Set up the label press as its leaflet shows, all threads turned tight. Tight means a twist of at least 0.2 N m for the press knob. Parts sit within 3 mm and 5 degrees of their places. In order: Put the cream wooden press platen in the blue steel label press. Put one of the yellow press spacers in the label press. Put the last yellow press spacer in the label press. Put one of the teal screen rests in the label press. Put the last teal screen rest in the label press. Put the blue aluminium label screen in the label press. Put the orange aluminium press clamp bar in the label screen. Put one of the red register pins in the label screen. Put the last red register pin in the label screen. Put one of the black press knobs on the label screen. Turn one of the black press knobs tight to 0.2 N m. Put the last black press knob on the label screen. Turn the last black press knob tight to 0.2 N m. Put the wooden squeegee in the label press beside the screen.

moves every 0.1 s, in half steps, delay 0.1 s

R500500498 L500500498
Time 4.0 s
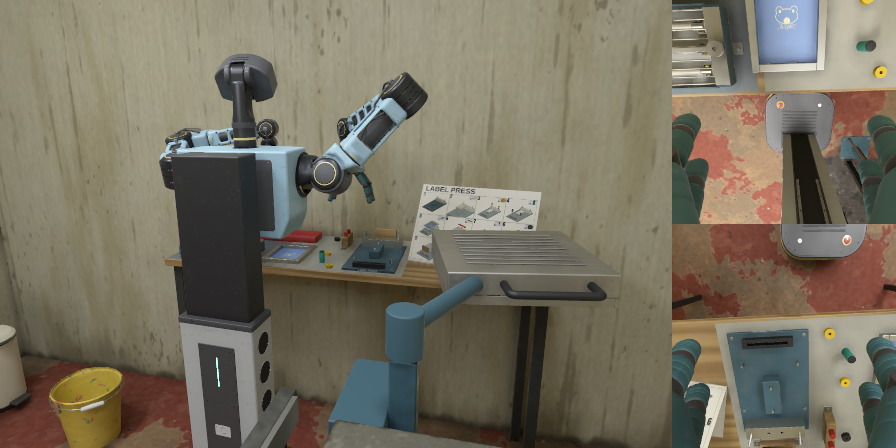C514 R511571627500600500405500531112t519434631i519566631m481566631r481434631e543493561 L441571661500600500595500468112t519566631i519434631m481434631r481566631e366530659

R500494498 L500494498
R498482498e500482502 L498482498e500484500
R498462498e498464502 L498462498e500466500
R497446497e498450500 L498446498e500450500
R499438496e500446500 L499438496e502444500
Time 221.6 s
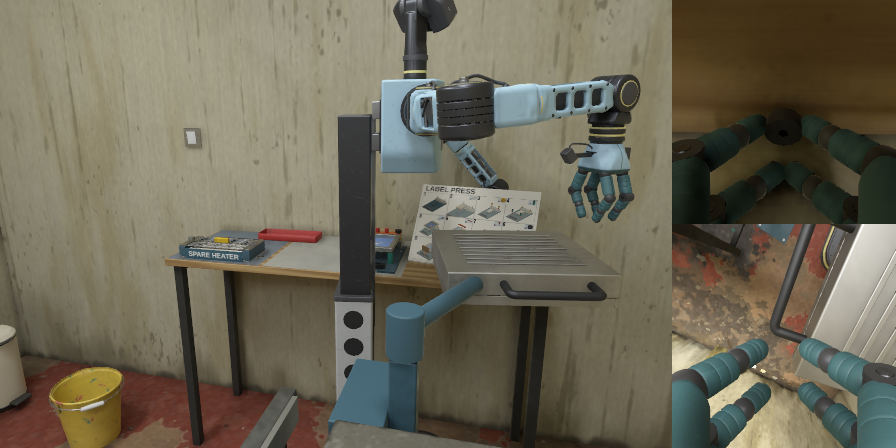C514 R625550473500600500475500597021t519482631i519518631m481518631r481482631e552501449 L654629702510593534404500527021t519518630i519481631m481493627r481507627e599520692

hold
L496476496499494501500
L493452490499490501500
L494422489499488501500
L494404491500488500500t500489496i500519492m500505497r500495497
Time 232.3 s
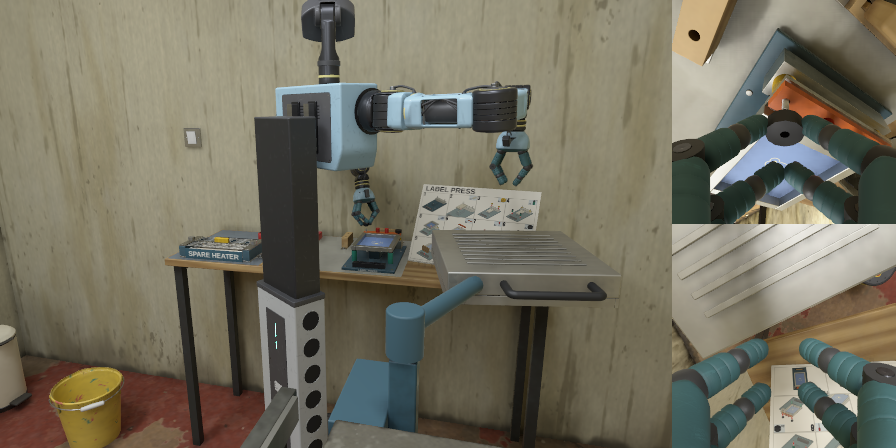C514 R620550576500600500415500553021t519482631i519518631m481518631r481482631e584502509 L529611707511594467595500531020t519518631i519482630m481493626r481508627e459517717

L500498498
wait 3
L498504500500500498500
L498508500
L498510500
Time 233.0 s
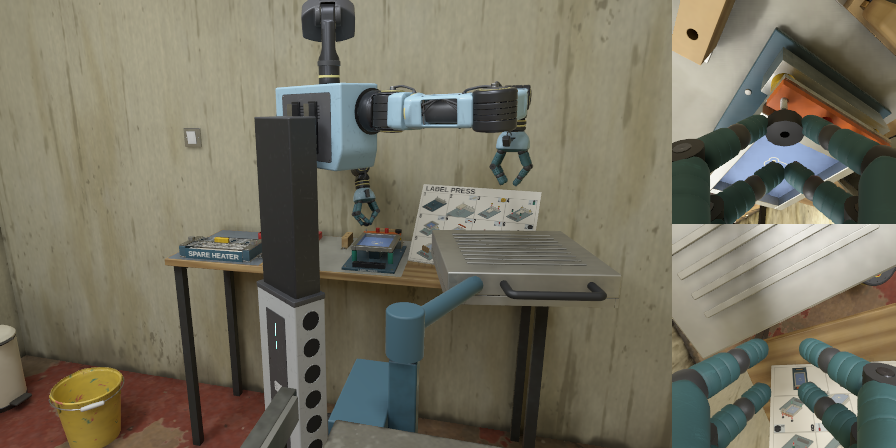C514 R620550576500600500415500553021t519482631i519518631m481518631r481482631e584502509 L529611707511594467595500531020t519518631i519482630m481493626r481508627e460517717

L498510500
L498510500
L498508500
L498506500
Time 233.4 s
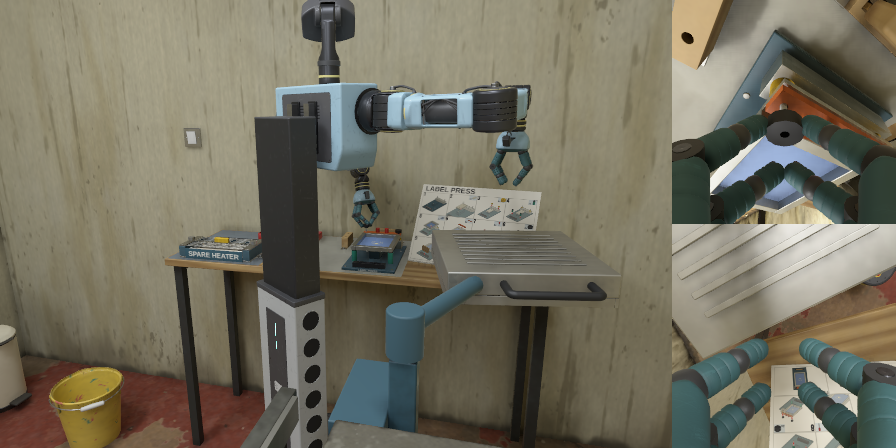C514 R620550576500600500415500553021t519482631i519518631m481518631r481482631e584502509 L529613707512593466595499531020t519518631i519482630m481493626r481508627e460518717

L498504498
L498504498
L498504498
hold
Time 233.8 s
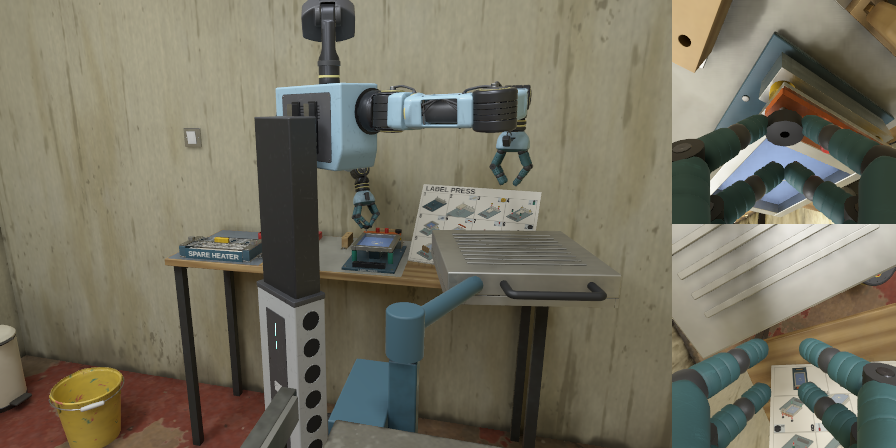C514 R620550576500600500415500553021t519482631i519518631m481518631r481482631e584502509 L529614707512594467595499531020t519518631i519482630m481493626r481508627e461518717

hold
L496500498t500488496i500517493m500505498r500495498
Lt500486495i500521491m500508496r500492496
Lt500484493i500524489m500511494r500489494
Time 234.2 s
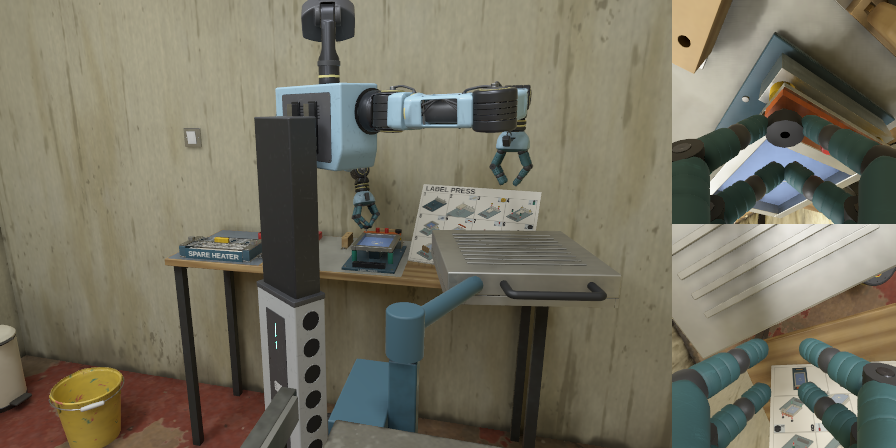C514 R620550576500600500415500553021t519482631i519518631m481518631r481482631e584502509 L529614707512594467595499531020t519518631i519482630m481494626r481507626e461518717

Lt500485494i500522490m500508496r500492496
L498500500t500492497i500514495m500500501r500500501
hold
L498502500r500499500
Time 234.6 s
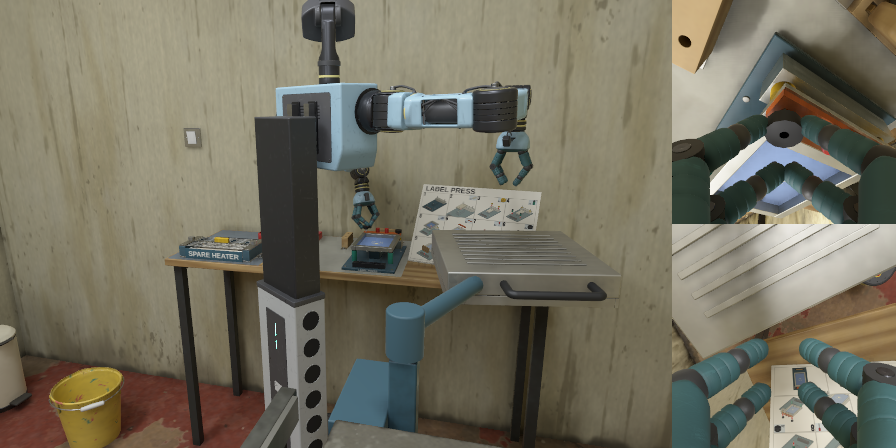C514 R620550576500600500415500553021t519482631i519518631m481518631r481482631e584502509 L529615707512594467595499531020t519518630i519482630m481494627r481507627e460518717

Lm500501499
hold
hold
hold
L498500498
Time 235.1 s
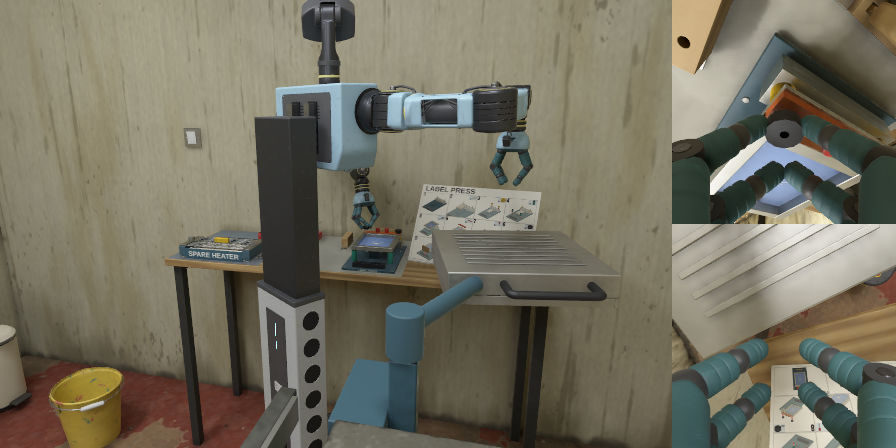C514 R620550576500600500415500553021t519482631i519518631m481518631r481482631e584502509 L529615707512594467595499531020t519518630i519482630m481493627r481507627e461518717

hold
hold
hold
L498500498
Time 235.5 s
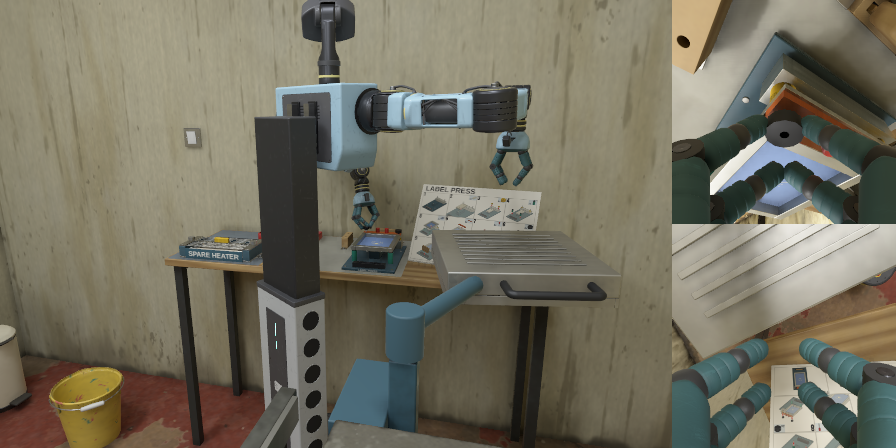C514 R620550576500600500415500553021t519482631i519518631m481518631r481482631e584502509 L529615707512594467595499531020t519518630i519482630m481493627r481507627e461519717

L498502498
L498504498
hold
L498502500
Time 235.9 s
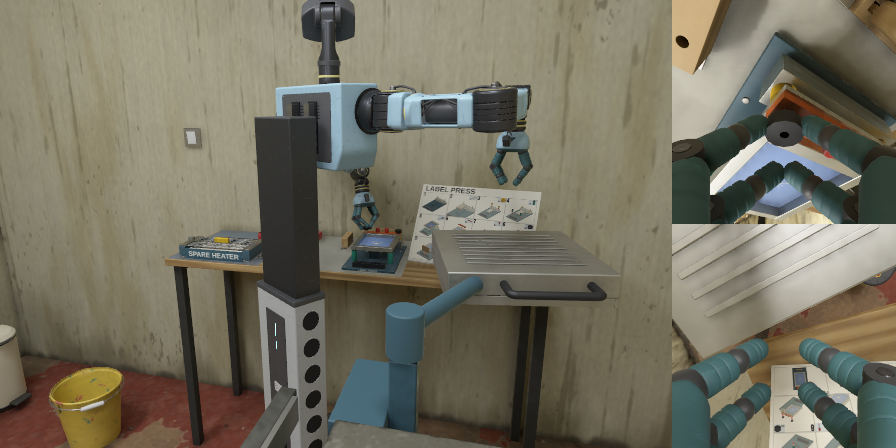C514 R620550576500600500415500553021t519482631i519518631m481518631r481482631e584502509 L529616707512594467595499531020t519518630i519482630m481493627r481507627e461519717

hold
hold
hold
L498500500500506498500
L496500500500514498500
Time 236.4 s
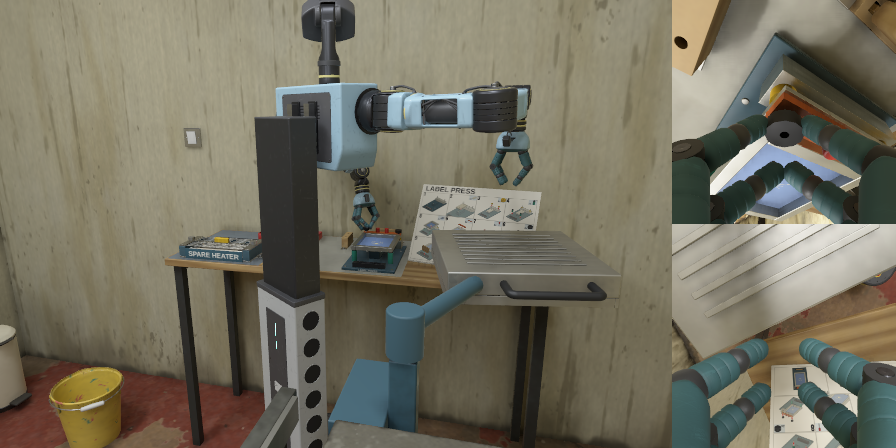C514 R620550576500600500415500553021t519482631i519518631m481518631r481482631e584502509 L529616707512594467595499531020t519518630i519482630m481493627r481507627e461519717

L496500498500528500500
L496500500500542500500t500489497i500516494m500503499r500497498
L494500498500562500500
L494500500500576500500r500497499
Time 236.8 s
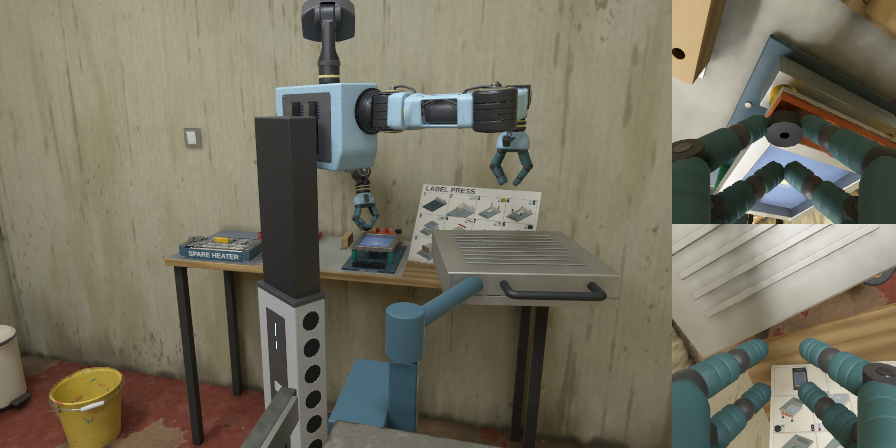C514 R620550576500600500415500553021t519482631i519518631m481518631r481482631e584502509 L529616707507593465598499518019t519518630i519483630m481493627r481507627e463520717

L492500500500590500500
L492500500500596500500t500487496i500519493m500506498r500494498
L492500502500602500500t500485495i500523491m500509496r500491496
L494500502500602500500t500483493i500526488m500512493r500488493
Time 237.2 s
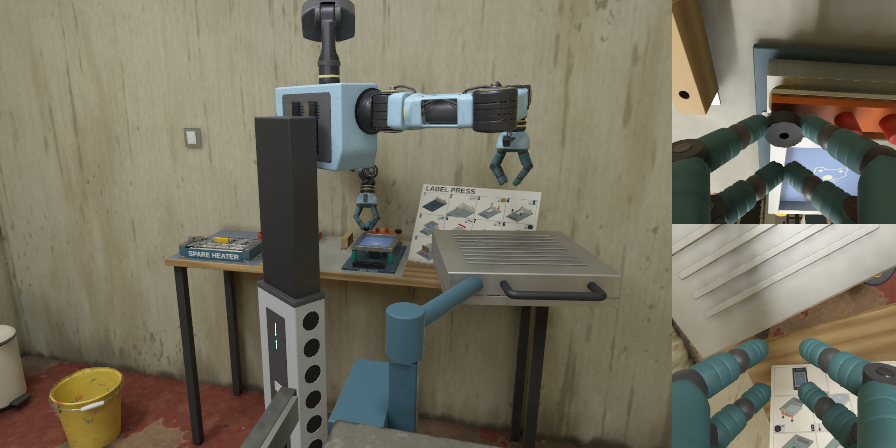C514 R620550576500600500415500553021t519482631i519518631m481518631r481482631e584502509 L527616707491593466596499471019t519517630i519482630m481494627r481507627e470521716

L494500502500604500500t500481492i500529485m500515491r500485491
L494500504500604500500t500480491i500532483m500517490r500483490e550496490
L494500504500604500500t500479490i500533481m500518489r500482489
L496500504500602500500
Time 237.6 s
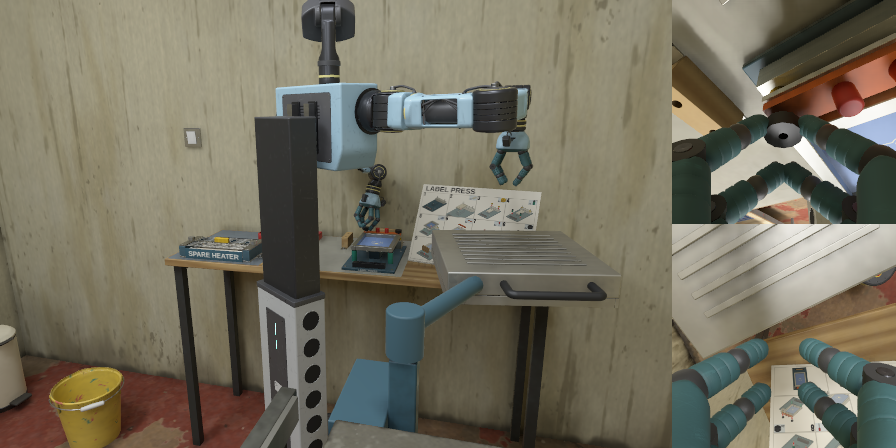C514 R620550576500600500415500553021t519482631i519518631m481518631r481482631e584501509 L526616708472593479558499418017t519516630i519483630m481495626r481506626e479521714

L496500504500600500500t500482492i500530484m500515491r500485491
L498500504500590500500t500481492i500532483m500516490r500483490
L498500502500564500500t500480491i500533481m500518489r500482489
hold
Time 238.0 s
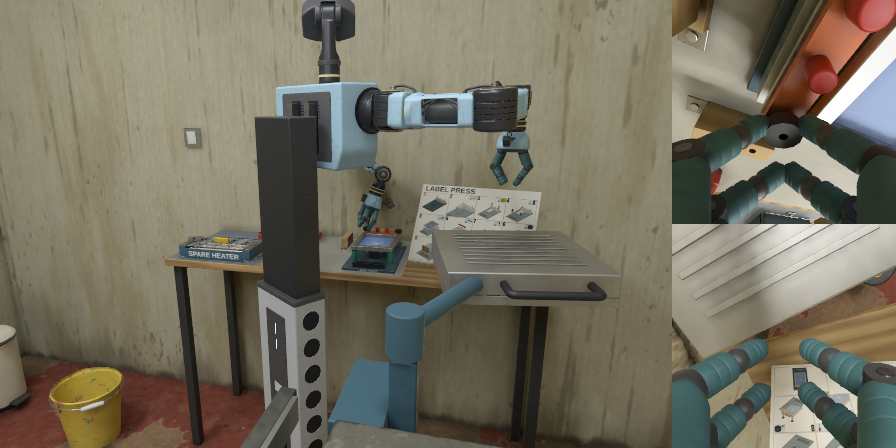C514 R620550576500600500415500553021t519482631i519518631m481518631r481482631e583501508 L526616709465593495512499401017t519516630i519483630m481495626r481506626e482520713

hold
L498500498500504500500
hold
hold
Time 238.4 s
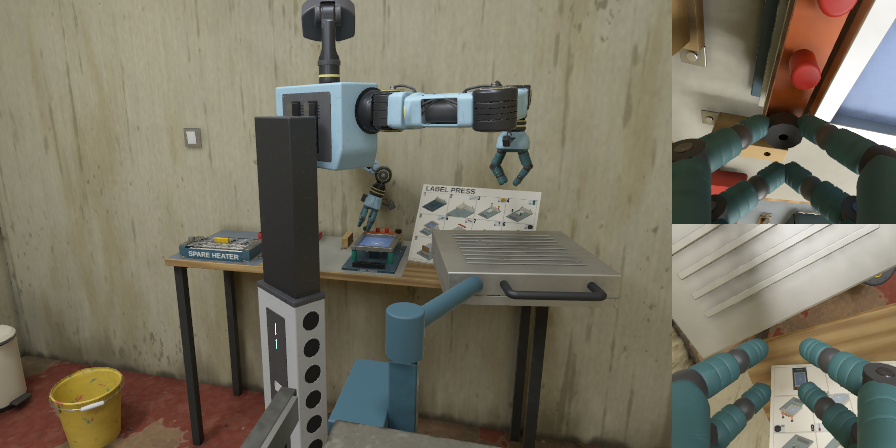C514 R620550576500600500415500553021t519482631i519518631m481518631r481482631e583501508 L526616709464593500497499400017t519516630i519483630m481495626r481506626e483520713

L498500498500494500500t500490496i500518493m500509495r500491495
L498500496500482498500t500501500i500501500m500499500r500499500
L496500492502448492500t500502500i500498500m500498500r500502500
L494500488504412484500t500504500i500496500m500496500r500504500
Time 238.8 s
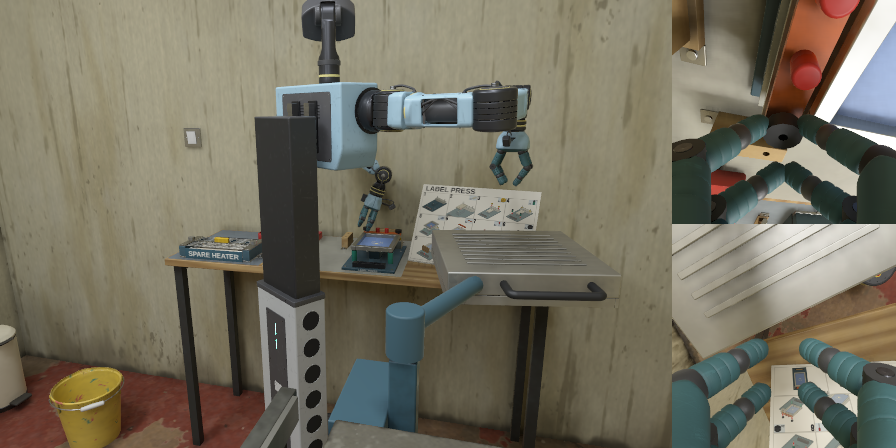C514 R620550576500600500415500553021t519482631i519518631m481518631r481482631e583501508 L526616709465594499503499400020t519517630i519481631m481494626r481507627e482520714

L494500486508386480500t500507501i500495500m500490502r500510502
L494500486510374478500t500505501i500494500m500487503r500512503e434492517
L498500486514370480500t500504501m500488504r500512504
L502500486518370482500i500499500m500491503r500509502
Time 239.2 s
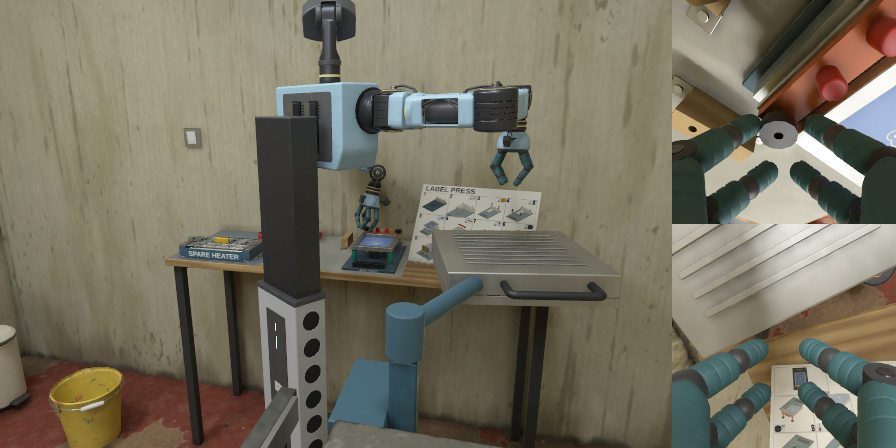C514 R620550576500600500415500553021t519482631i519518631m481518631r481482631e583501508 L526616707481597486561500421032t519523631i519475631m481484629r481516629e472519716

L506500488522370486500i500501500
L510500490524370490500m500496501r500503501
L514500492524370496500r500502501
L516502496524376500500i500501500
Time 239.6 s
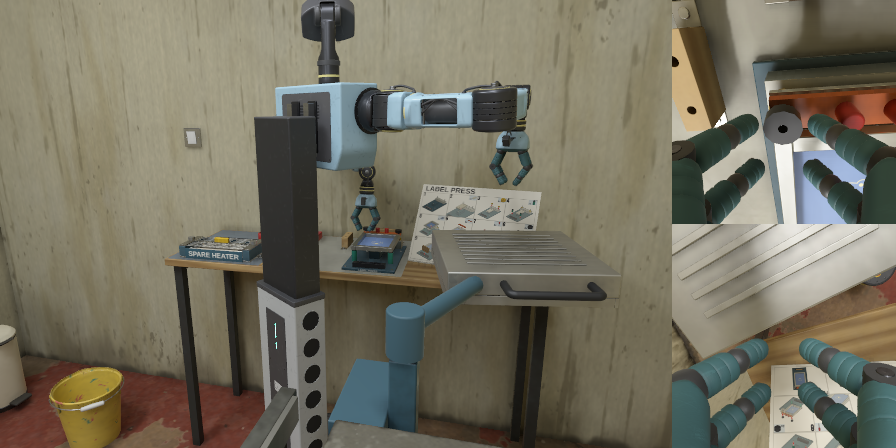C514 R620550576500600500415500553021t519482631i519518631m481518631r481482631e584501509 L527617705497599490596501473033t519524631i519475631m481477631r481523630e466518717

L512502498518410500500
L506500498510450500500
hold
hold
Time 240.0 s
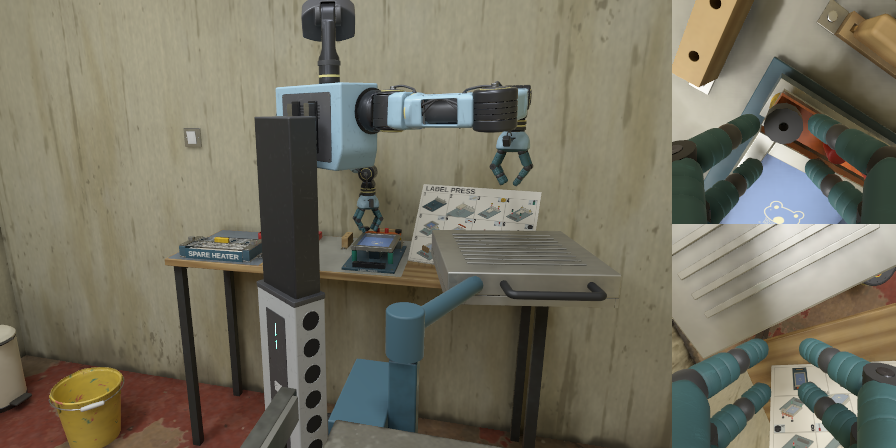C514 R620550576500600500415500553021t519482631i519518631m481518631r481482631e584501509 L530617705500600500596500529032t519524631i519475631m481476631r481524631e467520717

L498500500
hold
Lt499495500i500510500m500505500r500495500
L498500500500502500500
L496500500500506500500t500495500i500505500m500505500r500495500
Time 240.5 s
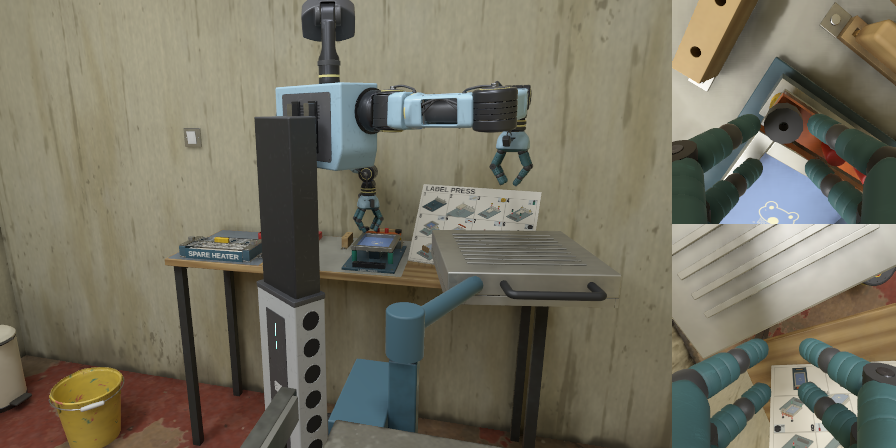C514 R620550576500600500415500553021t519482631i519518631m481518631r481482631e584501509 L530617705500600500595500531030t519523631i519477631m481477631r481523631e467520717

L496498500500512500500t500495500i500499500m500505500r500495500e504492502
L492500500500538500500t500499500m500505500r500495500
L486500498500578500500t500498499i500503499m500501499r500498499
L478500500500612500500t500484493i500528488m500522489r500477489
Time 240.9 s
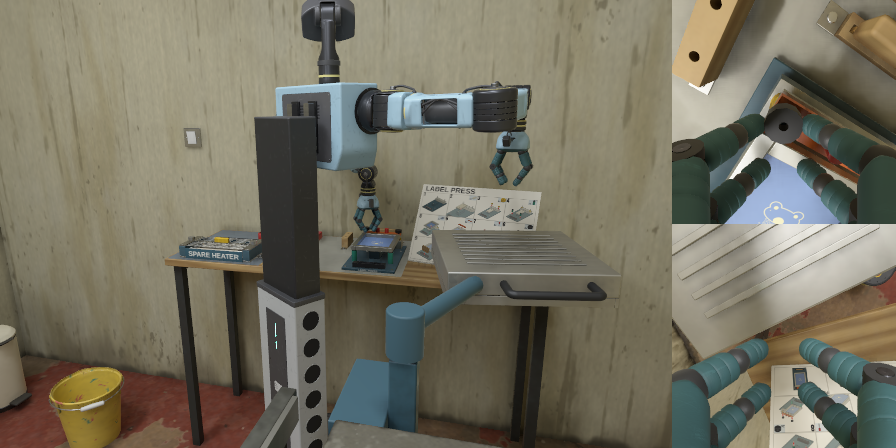C514 R620550576500600500415500553021t519482631i519518631m481518631r481482631e584501509 L530617705500600500597500523024t519519632i519479632m481483631r481517631e467519717

L476498502500634500500t500470483i500546470m500539472r500460472
L476498508500640500500t500464476i500551457m500543462r500457462e492482504
L478498512500644500500t500466478i500549460m500534471r500466470e494480504
L480498516500644500500t500466479m500533472r500467471e496480504
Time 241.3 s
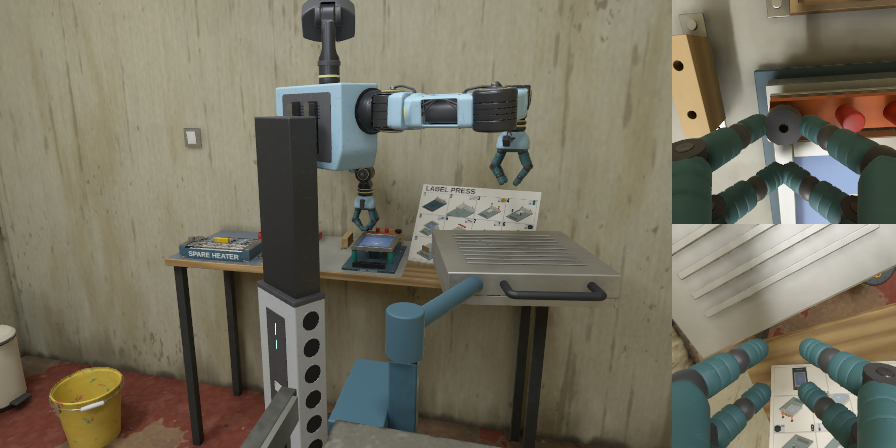C514 R620550576500600500415500553021t519482631i519518631m481518631r481482631e584501508 L526617705500600500590500456018t519517630i519482631m481495625r481504626e465517717

L484498518500644500500
L488498522500644500500t500467480
L492498522498644500500
L498498524498644498500
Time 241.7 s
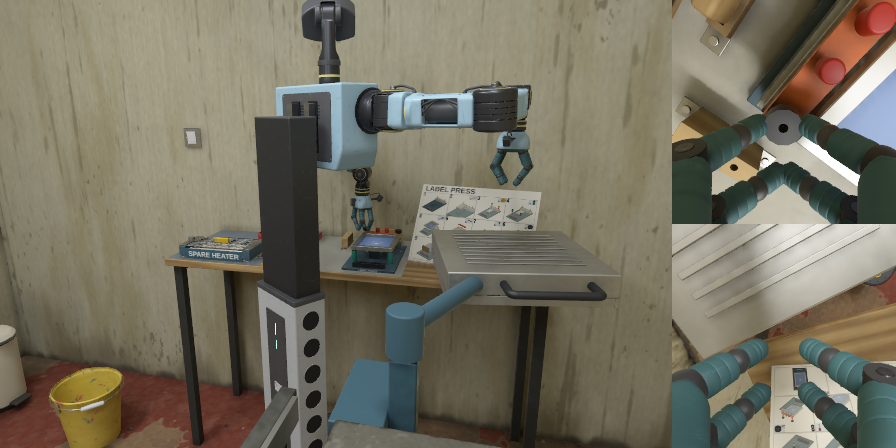C514 R620550575500600500415500553021t519482631i519518631m481518631r481482631e584501508 L524617708499600500529500404018t519517630i519482631m481495625r481504626e465514718

L504498522500644498500t499467480i500548461m500532473r500467472
L508498522500644498500e518486502
L512498518500644500500e522490500
L516496516500644500500e524490500
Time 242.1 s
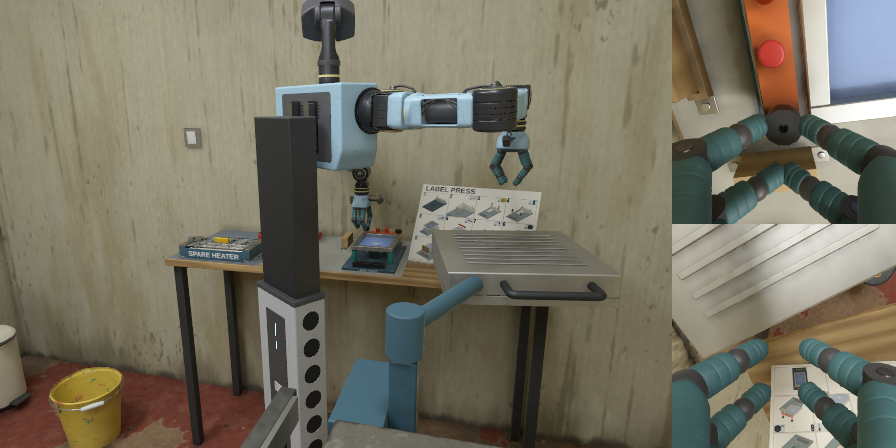C514 R620550576500600500415500553021t519482631i519518631m481518631r481482631e584501509 L524617712500600500450500414018t519517630i519482631m481495625r481504626e466513718

L518496512500644500500e524496498
L516498508500620500500e522498498
L510498504500576500500e514500498
Le508498500
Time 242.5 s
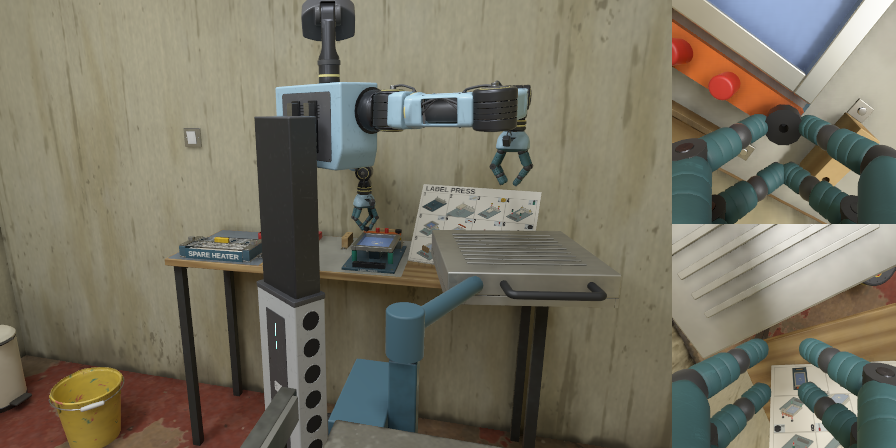C514 R620550576500600500415500553021t519482631i519518631m481518631r481482631e584501509 L527617714500600500403500475018t519517630i519483631m481495625r481504626e469512718

hold
hold
hold
L498496500500494500500t500474487i500540474m500526482r500474481
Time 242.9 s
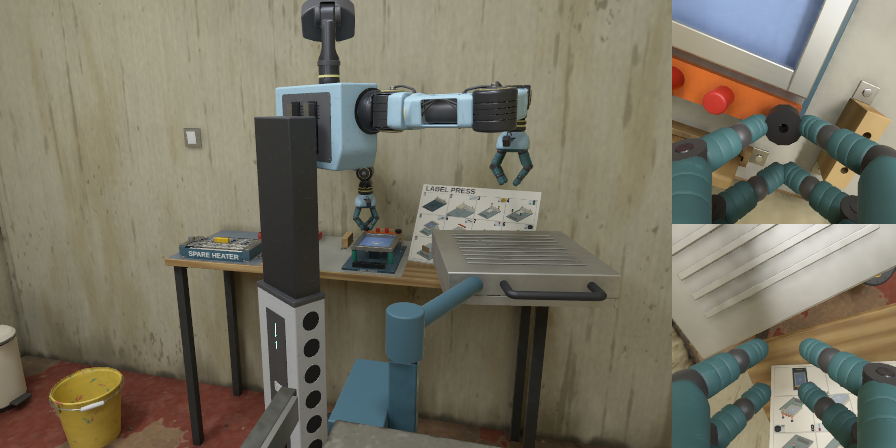C514 R620550576500600500415500553021t519482631i519518631m481518631r481482631e584502509 L528617714500600500400500491018t519517630i519482631m481495625r481504626e470512718

L496496500500482500500t500491497i500516494m500510495r500490495
L490498498500444500500t500501500i500499500m500499500r500501500
L484498494500402500500t500503500i500497500m500497500r500503500
L480498490500372500500t500504500i500495500m500496500r500504500
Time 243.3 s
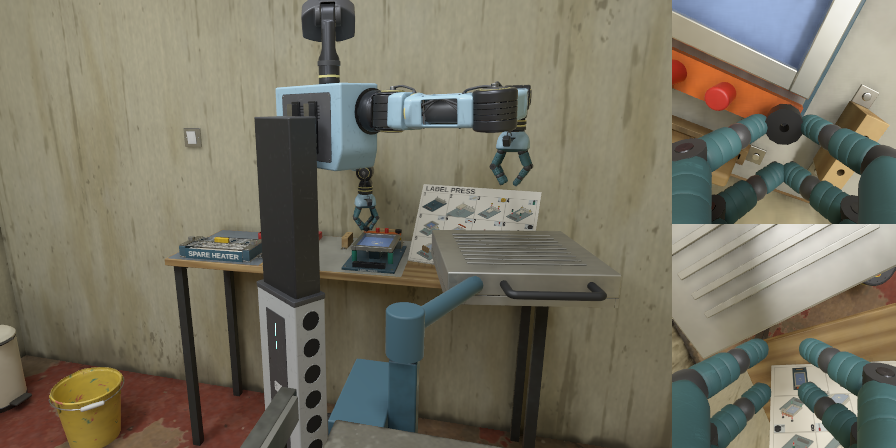C514 R620550576500600500415500553021t519482631i519518631m481518631r481482631e584502509 L527617714500600500403500474023t519519631i519481631m481493626r481506627e469512718

L480498486500360500500t500505500i500495500m500489503r500512503
L482498482500356500500t500505500m500487504r500513504e486504500
L486500478500354500500t500502501m500488504r500512504
L490500476500354500500m500492502r500508502
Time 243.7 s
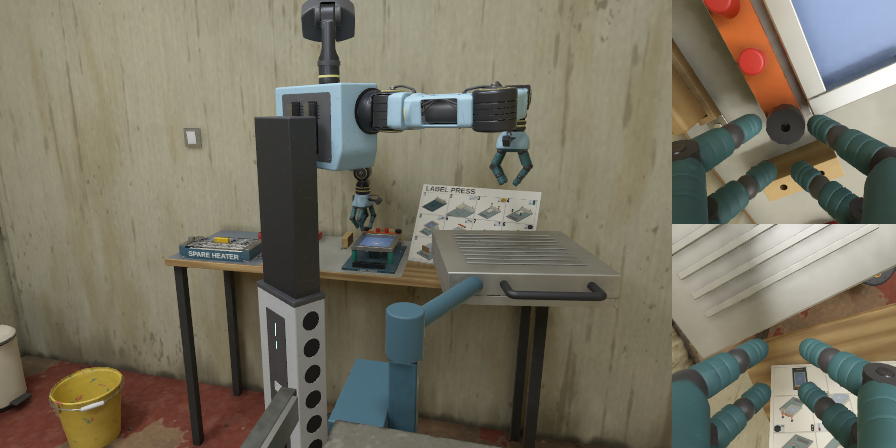C514 R620550576500600500415500553021t519482631i519518631m481518631r481482631e584501509 L525617712500600500442500419032t519525631i519476631m481485629r481515629e466513718

L496500476500356500500t500499500m500495501r500505501
L500498476500356498500
L504500478500356498500e502512498
L508500480500354500500r500501500e506510498
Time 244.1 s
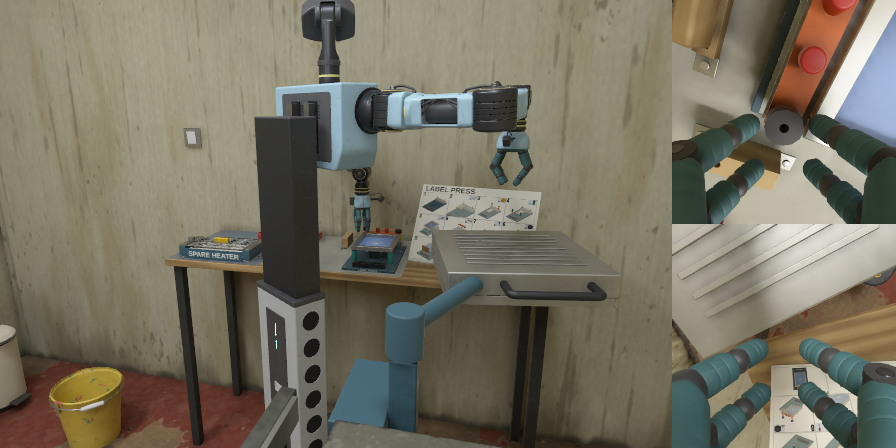C514 R620550576500600500415500553021t519482631i519518631m481518631r481482631e584501509 L524617708500600500520500402033t519525631i519476631m481477631r481523631e465514718

L512500482500354500500r500501500e510510498
L516498484500354500500
L520498490500356500500
L520498494500356500500
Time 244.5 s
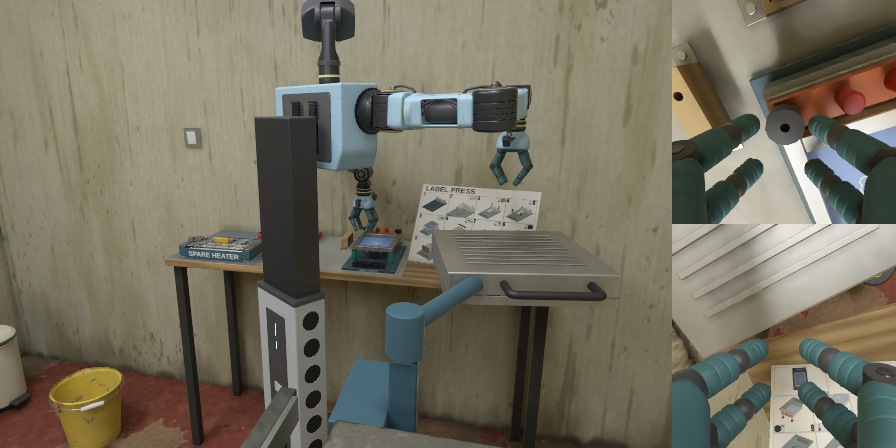C514 R620550576500600500415500553021t519482631i519518631m481518631r481482631e584502509 L526617706500600500586500449033t519524631i519475631m481477631r481524631e466516717

L520500498500362500500
L514500500500400500500
hold
hold
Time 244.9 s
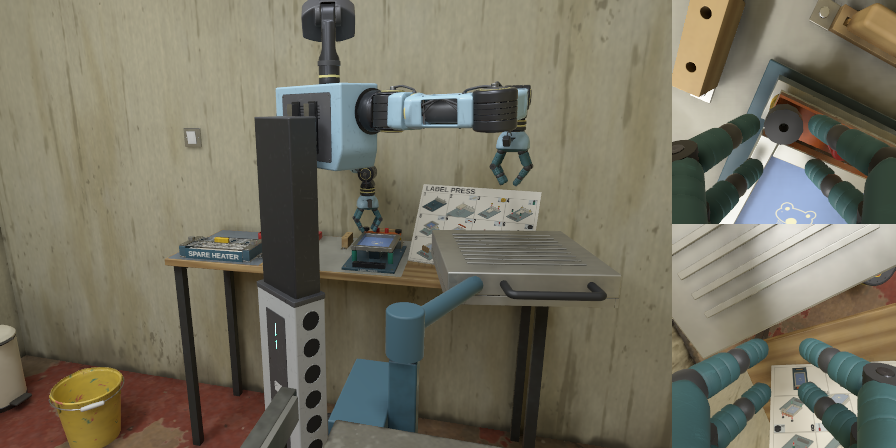C514 R620550576500600500415500553021t519482631i519518631m481518631r481482631e584502509 L529617705500600500597500522033t519524631i519475631m481477631r481524631e467519717

hold
hold
hold
Lt500490500i500506500m500509500r500490500
L496500500500504500500
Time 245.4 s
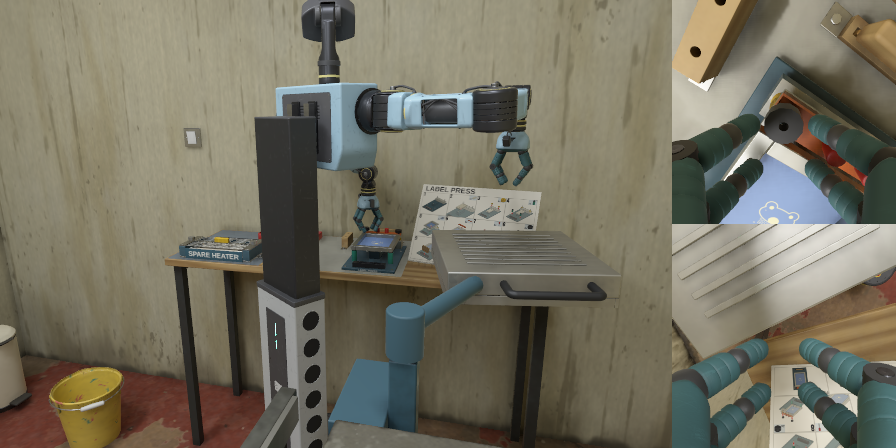C514 R620550576500600500415500553021t519482631i519518631m481518631r481482631e584502509 L530617705500600500595500531033t519524631i519476631m481477631r481524631e467519717

L496500500500510500500t500495500i500506500m500504500r500495500
L492500498500520500500t500501500i500503500m500504500r500496500
L486500498500556498500t500486494i500521491m500518492r500481491e498490502
L482500498500596498500t500473486i500538477m500535478r500464477e496484504
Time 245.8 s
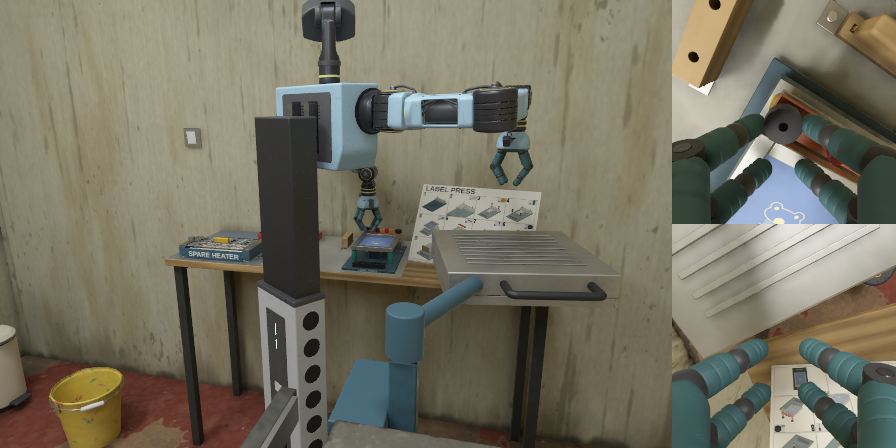C514 R620550576500600500415500553021t519482631i519518631m481518631r481482631e584502509 L529617705500600500597500524023t519519631i519480632m481484631r481515631e467519717

L478498502500626500500t500465479i500546465m500541467r500459466
L476498506500638500500t500468481i500544468m500532475r500469474
L476498510500642500500r500469475
L478498514500644500500m500531476
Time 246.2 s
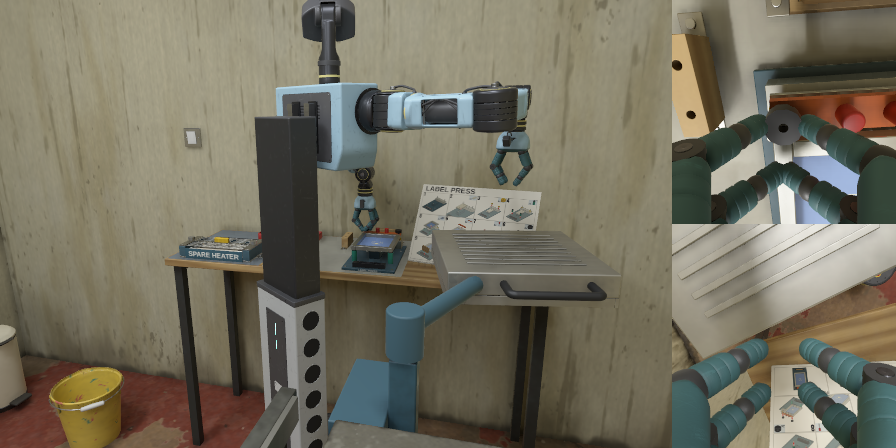C514 R620550576500600500415500553021t519482631i519518631m481518631r481482631e584501508 L526617705500600500590500456018t519516630i519482631m481495626r481504626e466517717

L482498518500644500500t499469482i500543469r500470476e496480504
L486498520500644498500
L490498522500644498500
L496498524500644498500
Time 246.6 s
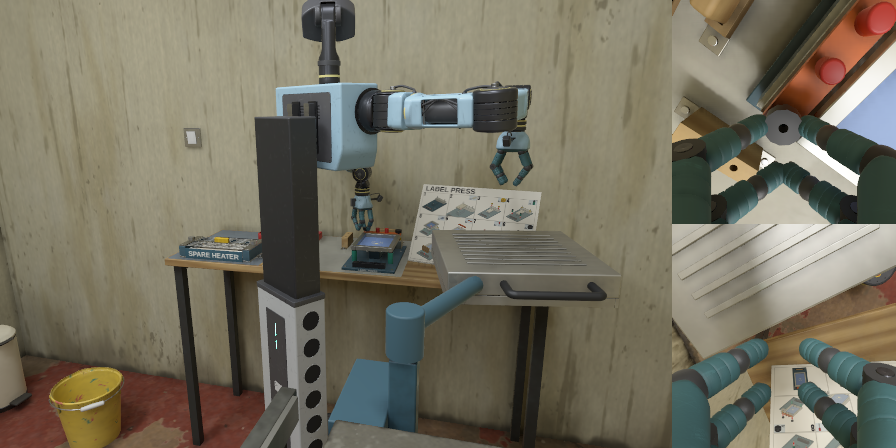C514 R620550576500600500415500553021t519482631i519518631m481518631r481482631e584501508 L524617708500600500529500404018t518516630i519482631m481495626r481504626e465515718

L500498524500644500500
L504498522500644500500t501470483m500530477
L510498520500644500500e520490500
L514498518500644500500e524488500
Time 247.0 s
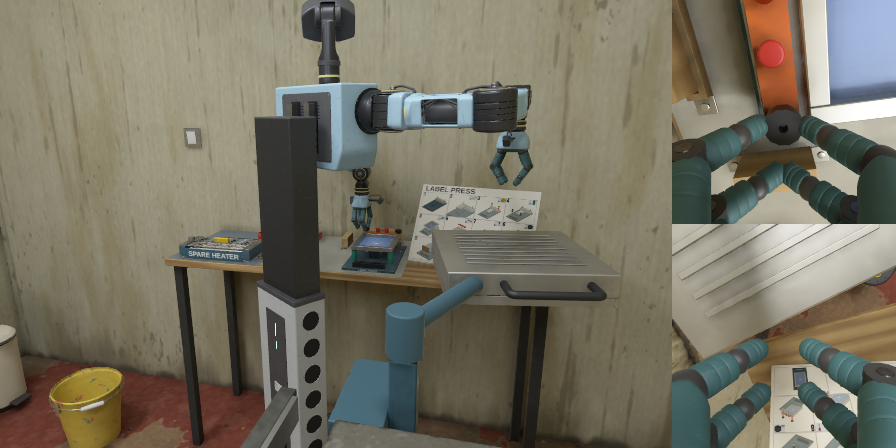C514 R620550575500600500415500553021t519482631i519518631m481518631r481482631e584501509 L524618712500600500450500414018t519516630i519482631m481495626r481504626e465513718

L518498514500644498500e526488500
L518498510500636498500
L514496506500598500500
L508496502500554500500
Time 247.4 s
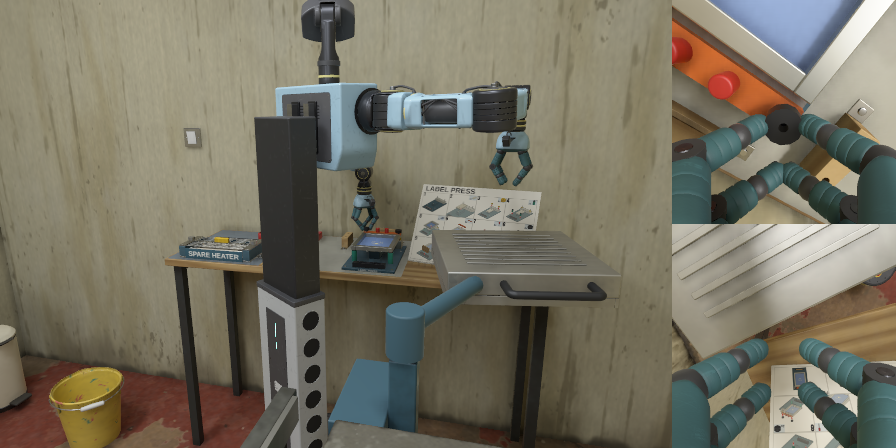C514 R620550576500600500415500553021t519482631i519518631m481518631r481482631e584502509 L527618714500600500403500475018t519516630i519482631m481495626r481504626e469512718

hold
hold
hold
L498498500500500500500
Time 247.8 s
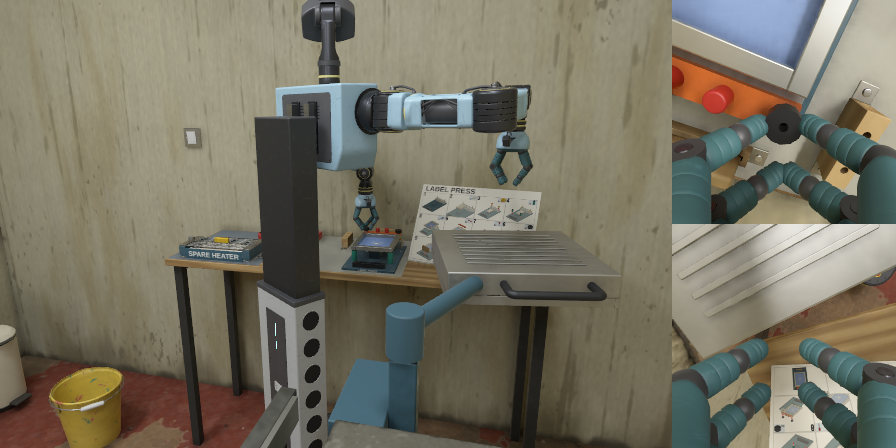C514 R620550576500600500415500553021t519482631i519518631m481518631r481482631e584502509 L528617714500600500400500491018t520516630i519482631m481495626r481504626e470512718

hold
L498498500500496500500t499483493i500525488m500517490r500483490
L498496500500490500500t500501500i500501500m500501500r500501500
L494496498500464500500t500502500i500498500m500498500r500502500
L486498496500424500500t500504500i500496500m500496500r500504500
L480500490500386500500t500505500i500494500m500490502r500510502
